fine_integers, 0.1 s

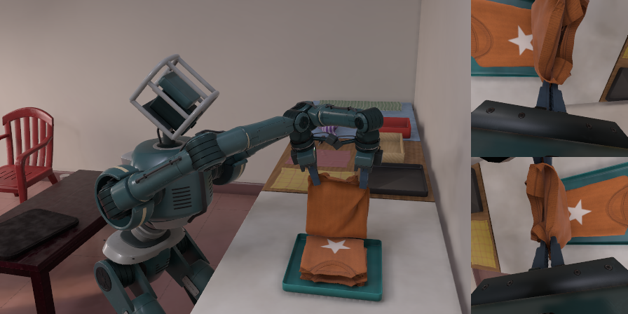R 413 224 225, 13 35 -93, 51 -82 -24, 7. L 540 278 222, -12 19 -97, -28 93 22, 4. Base. Camera 1151 -1068 781, -60 74 -31, 78 62 -3
41345,22359,22505,-27178,-7224,-3201,670,53984,27829,22236,4510,-29965,-3234,380,0,0,0

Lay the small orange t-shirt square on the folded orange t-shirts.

41397,22213,21711,-27183,-7188,-3198,506,54067,27685,21550,4503,-29970,-3241,0,-18,22,5
